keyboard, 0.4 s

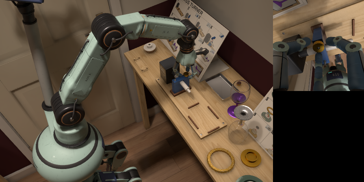R 114 979 928, -1 100 0, -39 -1 -92, 37, tips 0 -27 146, 23 13 147, -23 14 146. Base. Camera 1101, -10 75 65, 99 13 0

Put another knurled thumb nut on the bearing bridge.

> r14 z2 thumb 0 1 1 middle 1 0 0
